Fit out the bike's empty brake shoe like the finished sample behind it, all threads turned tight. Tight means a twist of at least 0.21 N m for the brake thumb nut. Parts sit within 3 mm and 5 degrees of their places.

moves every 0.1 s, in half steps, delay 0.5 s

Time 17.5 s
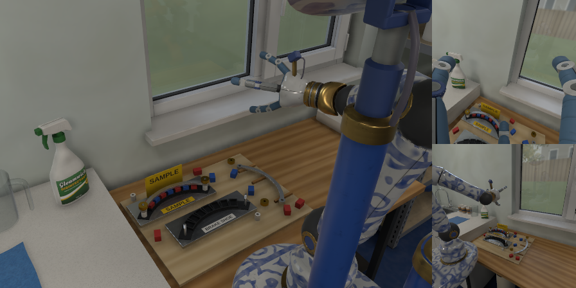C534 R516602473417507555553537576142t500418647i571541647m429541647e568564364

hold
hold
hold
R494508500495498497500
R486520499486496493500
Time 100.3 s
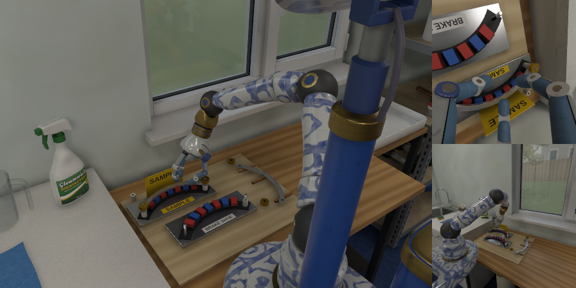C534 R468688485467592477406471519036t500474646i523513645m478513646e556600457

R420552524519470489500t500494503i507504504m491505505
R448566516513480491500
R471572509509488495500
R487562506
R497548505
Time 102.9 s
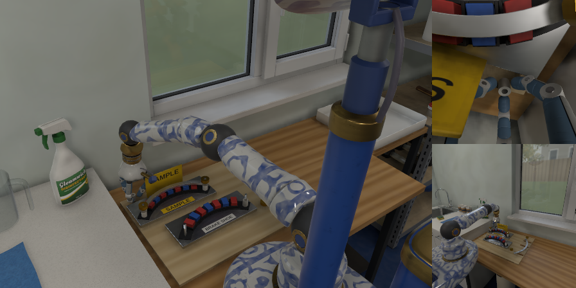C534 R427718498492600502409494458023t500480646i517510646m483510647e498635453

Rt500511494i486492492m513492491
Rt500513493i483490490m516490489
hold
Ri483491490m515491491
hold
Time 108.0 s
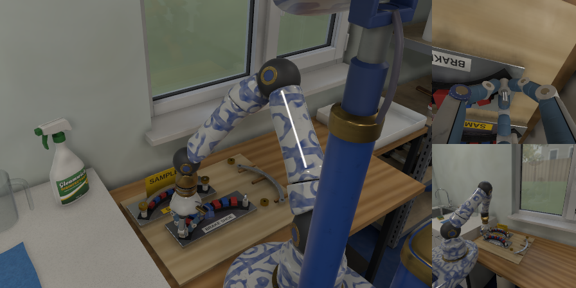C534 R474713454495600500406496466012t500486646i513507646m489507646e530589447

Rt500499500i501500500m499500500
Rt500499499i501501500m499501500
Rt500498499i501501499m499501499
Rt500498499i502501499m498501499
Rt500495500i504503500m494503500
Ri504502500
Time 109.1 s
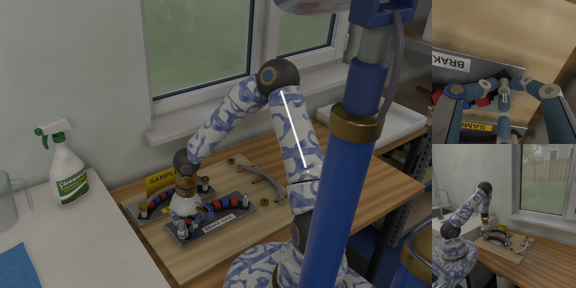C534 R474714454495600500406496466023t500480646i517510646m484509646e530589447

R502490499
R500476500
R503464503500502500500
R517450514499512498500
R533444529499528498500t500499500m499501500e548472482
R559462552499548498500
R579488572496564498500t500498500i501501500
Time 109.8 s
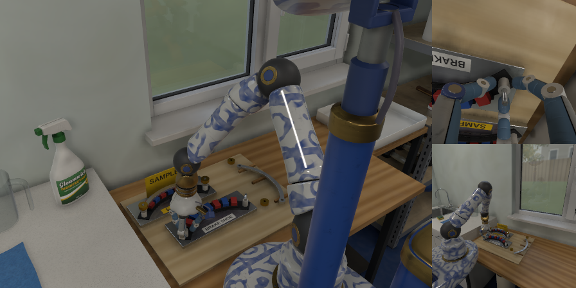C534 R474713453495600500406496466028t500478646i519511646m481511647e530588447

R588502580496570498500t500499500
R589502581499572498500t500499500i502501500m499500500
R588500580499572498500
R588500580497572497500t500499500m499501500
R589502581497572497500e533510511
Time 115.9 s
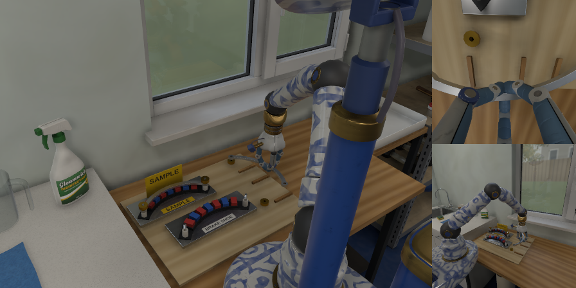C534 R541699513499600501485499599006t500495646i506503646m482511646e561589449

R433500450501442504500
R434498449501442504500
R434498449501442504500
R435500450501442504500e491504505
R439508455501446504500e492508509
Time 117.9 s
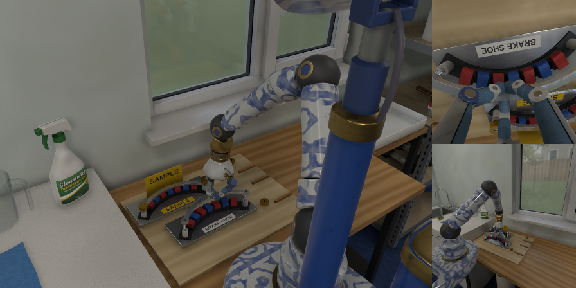C534 R497704481494600498400494508006t500495646i506503646m482511646e552587448

hold
hold
R500504500
R500510500
R500512500
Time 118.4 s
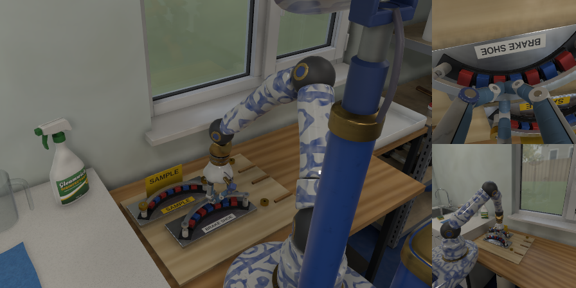C534 R497707481495600499400495508006t500495646i506503646m482511646e550588449

R501512502
hold
hold
hold
Rt500517490i479489485m522486487
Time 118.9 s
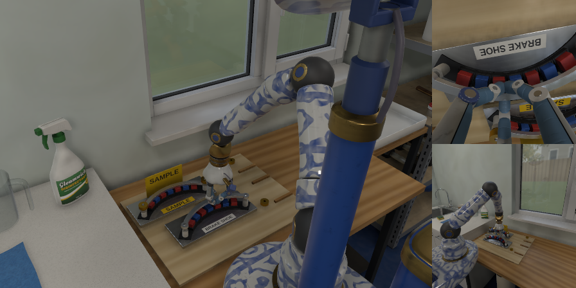C534 R497709481495600499400495508006t500495646i506503646m482511646e550589450

Rt500506497i492496496m508495497
Rt500499500i501500500m499500500
Rt500499500i501501500m499500500
Rt500498499i501501499m499501499
R500502500t500498499i501501499m499501499
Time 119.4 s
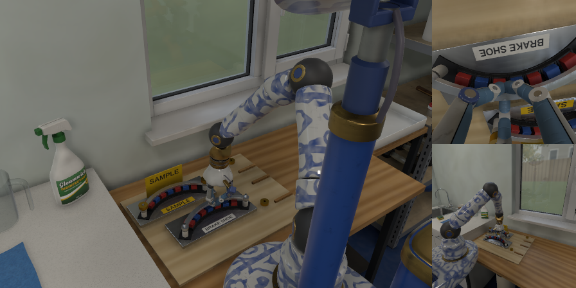C534 R497710481495600499400495508006t500495646i506503646m482511646e549590451

Rt500493500i505503500m496502500
Rt500484500i512508500m490505500
Rt500481501i512507501
Rt500483501i508505501m495502500
Rt500495500m500499500
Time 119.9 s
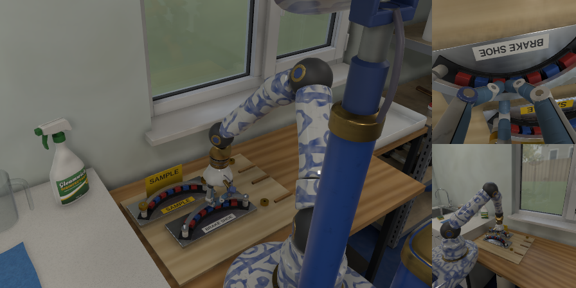C534 R497710481495600499400495508011t500492646i508504646m480512647e549590451

Rt500502500i501501500m503498500
Rm504498500
Rm504498500
Rt500501500m504498500
Rm504498500
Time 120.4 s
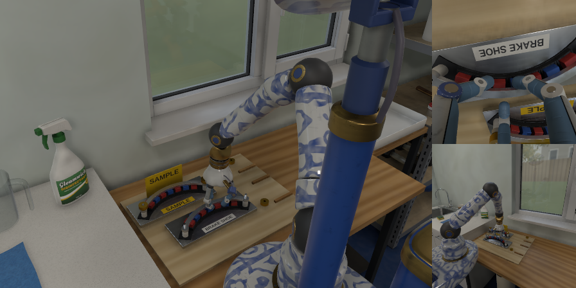C534 R497710481495600499400495508040t500473646i520511647m471517646e549590451

R500496500m503498500
R500490500
R502478499
R504466499502498499500i501500500
R520454504502490499500
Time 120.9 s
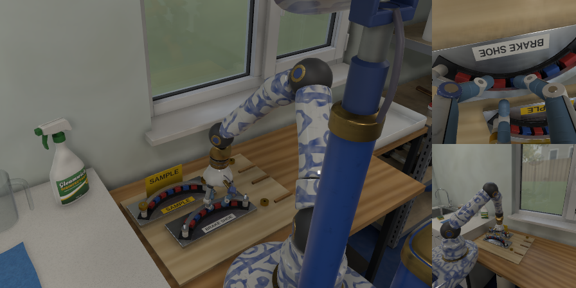C534 R497710481495600499400495508036t500475646i521512647m476514646e549590451

R540448510502478499500t500498500i502501500m498501500
R573462516500464497500
R596484522502452496500t500498500i502502500m497502500
R606496524503446497500e579508487
R609500525502446499500t500498500i502501500m498501500
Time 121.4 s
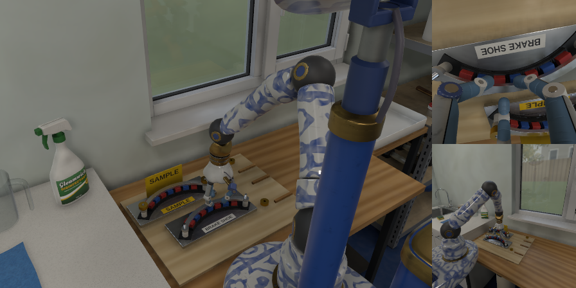C534 R498706481495600499400495508033t500475646i521512647m479512646e550587448

R607502526500446497500i502501500
R603506524502446496500t500498500i502501500m498501500
R584524520503456497500m499501500
R563542514503468497500
R533544508500482497500
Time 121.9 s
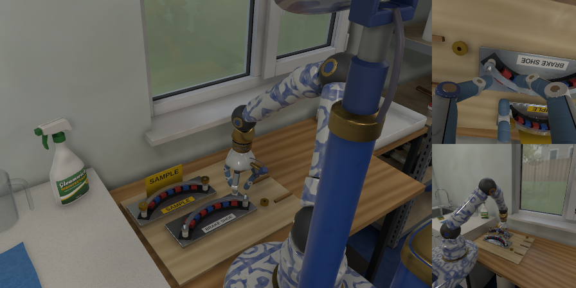C534 R518698485498600500404498472039t500473646i523514647m476514646e566584443

R510536502
R500520500
R500506500502500499500
hold
hold
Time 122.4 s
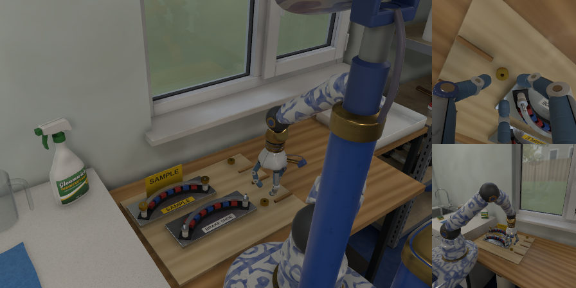C534 R542703491499600500424499435044t500470646i526515647m474515646e583590441

R491510502
R483522504
R477536507
R478544506e489532530
R484540503
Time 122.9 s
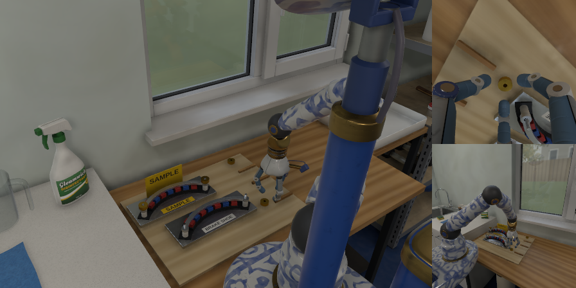C534 R544708491500600500426500432044t500470646i526515647m474515646e583592443

R493530498
R497516497
hold
hold
Rt500502500i497498500m502499500
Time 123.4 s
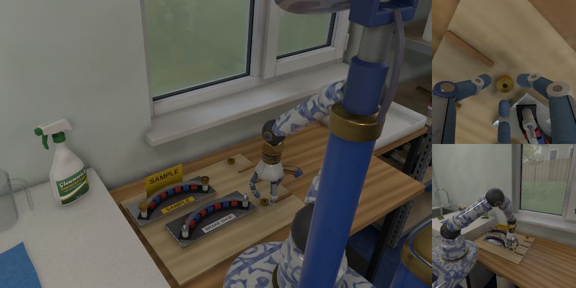C534 R540715492500600500426500432044t500470646i526515647m474515646e580597448

Rt500504500i496497500m504497500
Ri496497500
Rt500504500i495497500m504498500
Rt500504500i495498500m504498500
Rt500504500i495498500m504498500
Rt500504500i495497500m504498500
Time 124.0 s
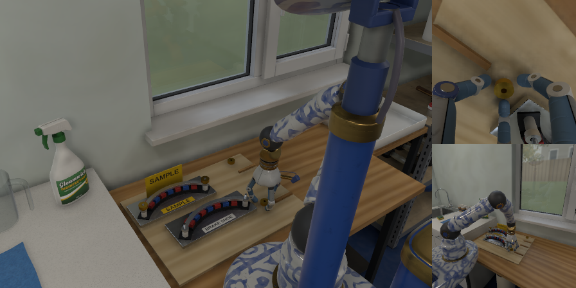C534 R539720492500600500426500432043t500471646i525515647m475515646e579600450

Rt500504500i499499499m504498500
Rt500502499i496497498m503498499
Rt500508496i487493493m511493494
Rt500512494i483490491m515491491
Rm515492492
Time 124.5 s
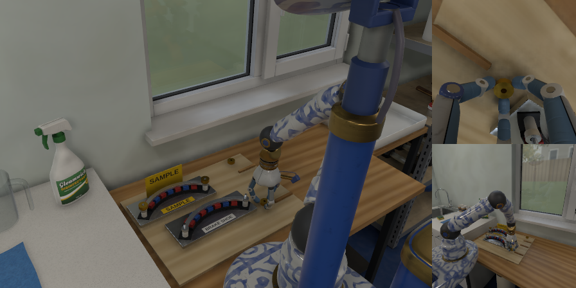C534 R539720492500600500426500432029t500477646i519511647m481511647e579600450

hold
hold
R500482500
R500462500
R495438494500494500500
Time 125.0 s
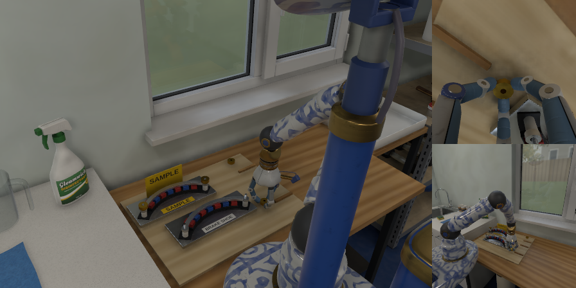C534 R539720492500600500426500432024t500479646i517510646m483509646e579600450

R485420489500486500500m515492492
R459418474500468500500t500513494i482489490m517491490
R433430460498448501500t500515493i480488489m519490489e489470478
R413456449497432500500t500516493i479487488m520489489e482488497
R405482442499424498500e472500514
R399496439500420500500i480488488m520490489
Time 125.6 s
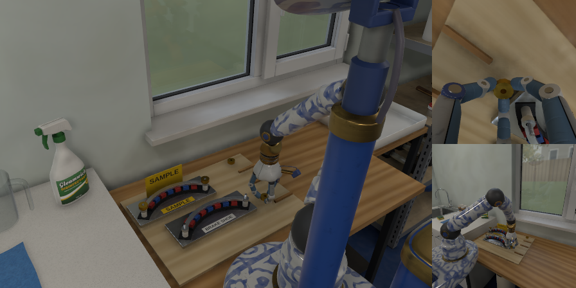C534 R538712492500600500427500431024t500479646i517510646m483510646e580595447

R399500439498420501500
R399500439498420501500
R399500439498420501500
R399498439498420501500e444526536
R401498441498422501500e439530537
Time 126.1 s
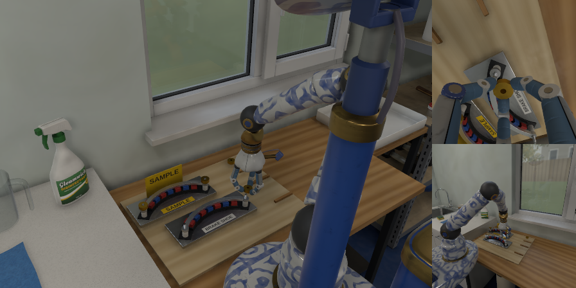C534 R520697481501600500470500405023t500479646i516509646m483509646e575588443

R409502444498428501500e437530531
R421506452501438502500e439528524
R450516470501460502500
R476524484498480501500
R493518495
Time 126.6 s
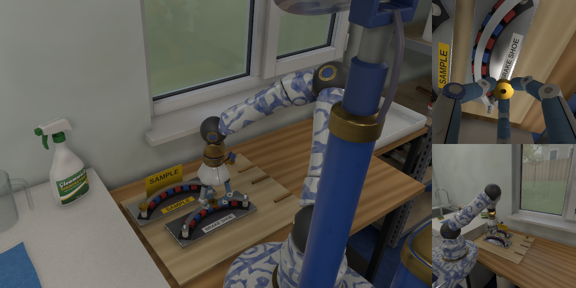C534 R492697464501600500544499410023t500480646i516510646m483510646e561592451

hold
hold
Rt500513494i483489491m517492491
R500500500t500511495i487491493m514493493
R499504498501502502500
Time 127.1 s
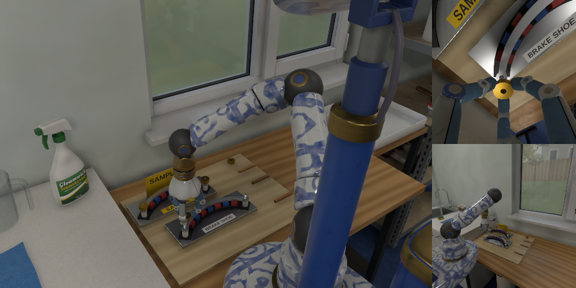C534 R475700454501600500580499441023t500480646i516510646m483510646e547600458

R497510497503502503500i486491492
R499510498m514493493
R499508498
R500508500
R500508500
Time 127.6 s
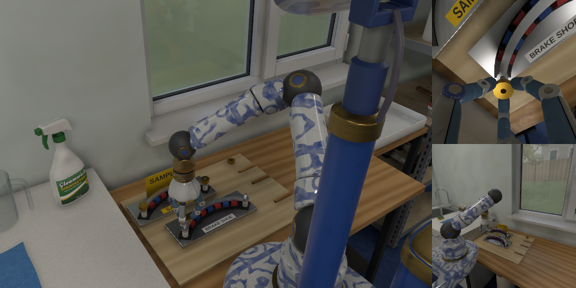C534 R475701454500600499581499441024t500479646i517509646m483510646e546600458

hold
hold
R501500502
hold
hold
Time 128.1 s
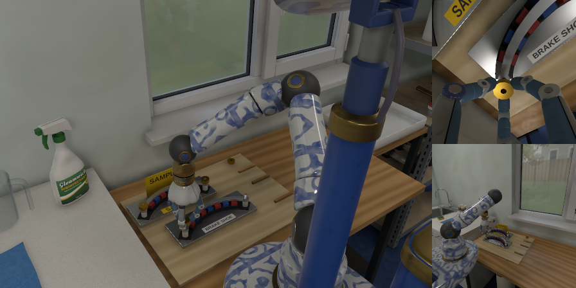C534 R474704453499600500580501440024t500479646i517509646m483510646e546601458

R500504500t500513494i484489491m516491492
R500508500t500514493i482488489m518490490
R500510500499500498500t500513494i484489491m516492492
R500510500499506498500t500511495i486491492m514493493
R500506500500530497500
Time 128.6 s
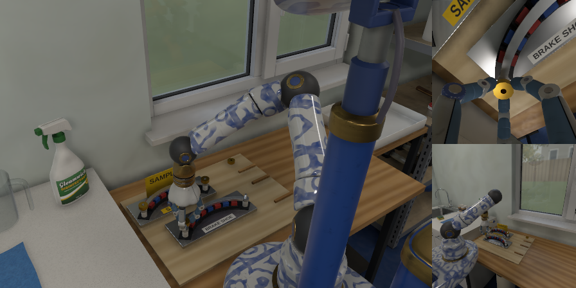C534 R474704453499600500580501440024t500480646i517510646m483510646e545601459

R500502500502560499500
R502500499500588500500t500513494i484490491m516491491e488480486
R502500499500606500500t500514493i481488489m518489490
R500500497500616500500t500516493i480487488m520489489
R500500497500618500500e477470477
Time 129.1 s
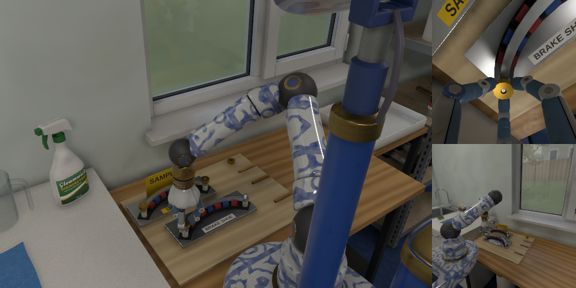C534 R474707453500600500577500436024t500480646i517510646m483510646e544602459

R499500498500618500500t500516492i480488488
R499500498500618500500
R497500497500618500500e475476474
R497500497499618498500
R496500498499618498500
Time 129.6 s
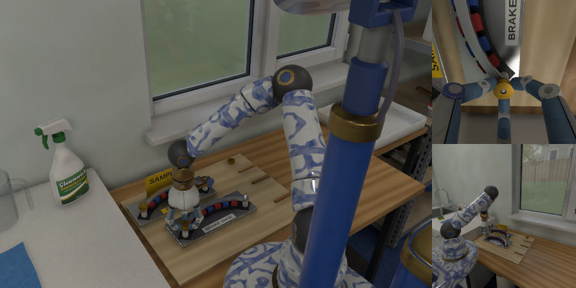C534 R474707453500600500497500400024t500479646i517509646m483510646e540596455

R496500498500618500500
R497500500500616500500
R497500500500616500500e475484474
R496500501500618500500
R496500501500618500500
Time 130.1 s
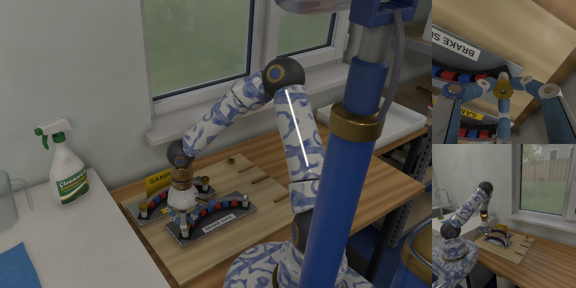C534 R474707453501600500409501458023t500479646i517509646m483510646e533589448

R496500501500618500500
R496500501500616500500e476488476
R497500503500616500500
R497500503502618499500
R497500503502618499500
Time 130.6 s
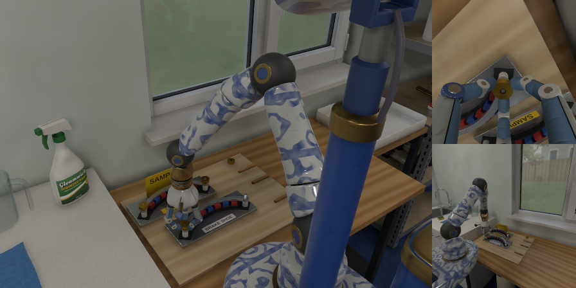C534 R474707453501600499421501562023t500479646i516509646m483509646e525583440

R497500503500618500500
R498500501500616500500t500517492i482489489m521489488e482496476
R498500501502616499500
R500500503502618499500
R500500503502618499500
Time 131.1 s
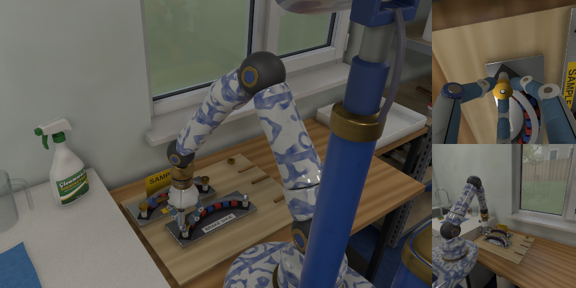C534 R474707454501600499519501598023t500479646i516509646m482509646e518580432

R500500503502618499500
R500500500502618499500
R502500499502618499500e462502459
R502502499500614500500e446508444
R502502499500596500500e443512441
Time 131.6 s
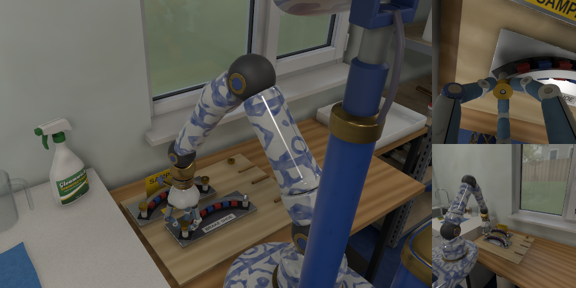C534 R474707454500600499596500527023t500480646i515509646m482509646e512578425

R500500500500574497500
R500500500500542497500e475510474
hold
Rt500511495i487491493m514492492
R501500502500500500500
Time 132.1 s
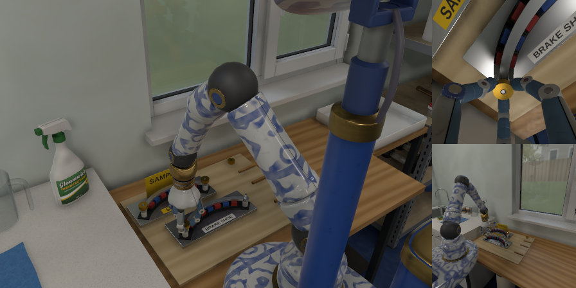C534 R474706454500600500569500428023t500480646i516510646m482510646e503578414

Rt500508497i490493496m511494495
Rt500503499i497497499m504498499
Rt500499500i500500499m500500501
Rt500499500i501500500m499500500
R500502500t500498499i501501499m499501499
Rt500498500i502501500m499501499
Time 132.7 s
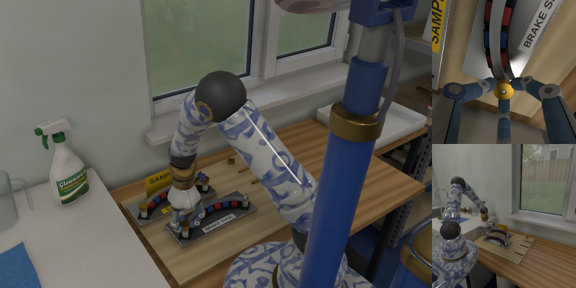C534 R474706454500600500548500412024t500480646i516510646m482510646e497580408

Rt500495500i506503500m496502500
Rm495503500
hold
Rt500498501i502501500m498501500
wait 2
R500498500500472500500i501500500e496502493
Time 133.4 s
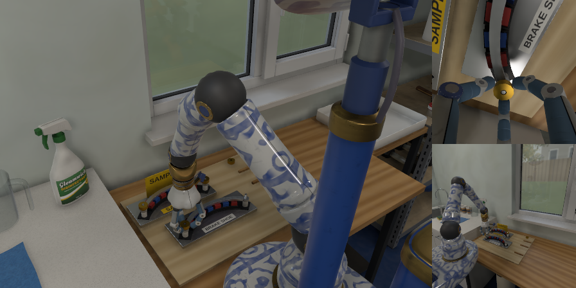C534 R474707454500600500548500412032t500476646i520512646m479512646e497580408

R500498500500440500500e494504490
R500498500500412500500
R500500500500396500500
R501498502501388502500
R501498502500386503500
R500498500498386501500
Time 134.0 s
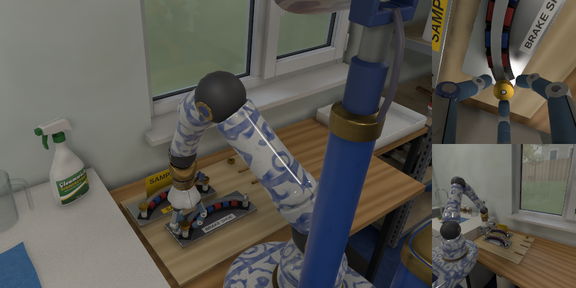C534 R474706454500600500555500416041t500472647i524514646m475514646e496580407

R500500500500386500500
R500500500500386500500
R500500500500386500500
R500498500498386501500
R500498500498386501500
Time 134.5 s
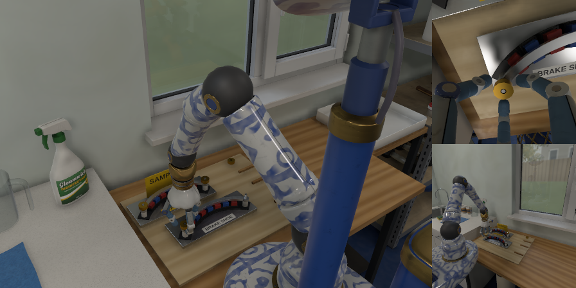C534 R474706454500600500600500496041t500472647i525514646m475514646e501579412

R501500502501386502500
R500500500501388502500
R502500499500388500500
R502500499499386498500
R500500500500386500500
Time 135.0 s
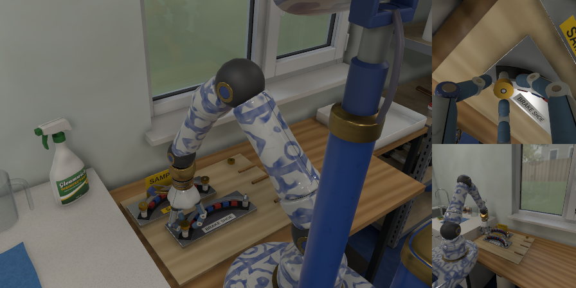C534 R474706454501600500551500586041t500472647i525514646m475514646e507578418

R500500500498386501500
R500500500500386500500
R500500500500386500500
R500500500500388500500e529510533
R501500502500388500500
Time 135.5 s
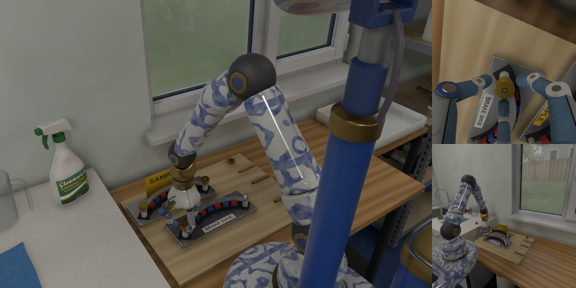C534 R474706454501600501449500586041t500472647i525514646m475514646e513578425

R501498502500386500500
R499500498500386500500
R499500498500386500500
R500500500500386500500
R503500500500386500500
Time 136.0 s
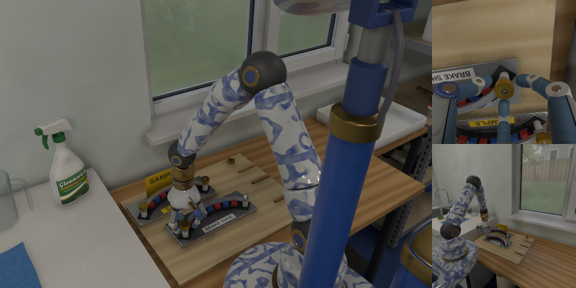C534 R474707453500600500400500496041t500472647i525514646m475514646e520580433

R502500499500388500500
R500500500500388500500
R500500500500386500500
R500500500500386500500
R500500500500390500500e529530533
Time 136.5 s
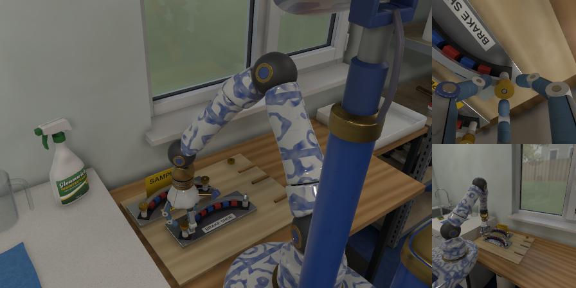C534 R474707454500600500456500410041t500472647i525514646m475514646e527583440

R500502500500404500500e529534533
R500502500500426500500
R500500500500460500500
hold
R500500500500498500500
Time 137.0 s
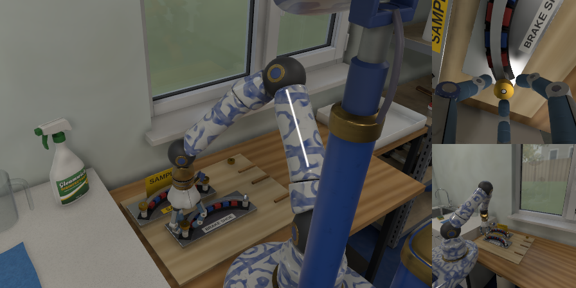C534 R474707453501600500557500418041t500472647i525514646m475514646e534589448

hold
hold
R502498499500502503500
R500498497t500503500i498499500m502499500
Rt500505500i496498500m504498500
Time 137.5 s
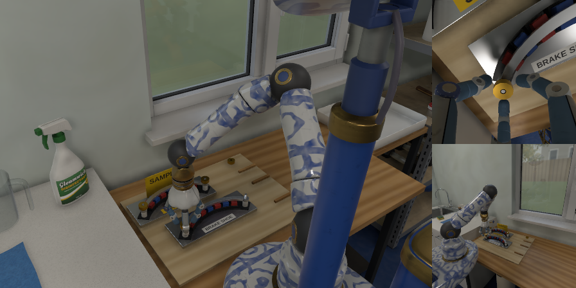C534 R474707453501600500592499460041t500472647i525514646m475514646e538594453

Rt500505500i496498500
Rt500505500i496498500m504498500
Rt500505500i496498500m504498500
Rt500503500i496498500m504498500
Rt500500499i496498500m504498500
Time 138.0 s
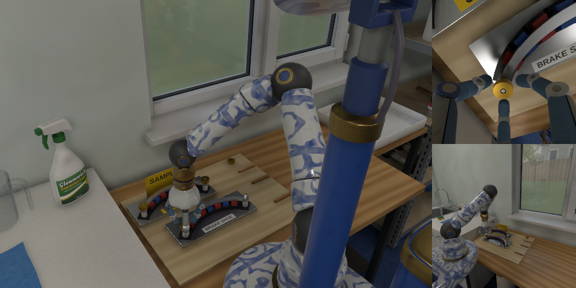C534 R474707453500600500592500460040t500472647i524514646m476514646e539594453

Ri500500499m504498500
Rt500506498i495497498m504498498
Rt500513496i487493494m511493494
Rt500515494i484491492m514492492
hold
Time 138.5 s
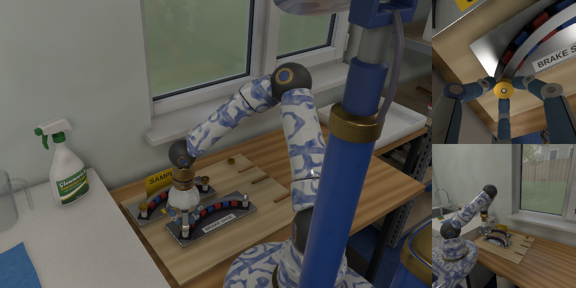C534 R474707453500600500592500460027t500479647i519511647m481511646e539594453

R500500500500504500500
R500500500500528500500
R500498500500556500500
R502498499500584500500
R502500499500604500500i484490491m514490492e479478479
R502500499499614498500t500515493i482490490m516489490
R502498499499616498500t500517492i480489489m518488489
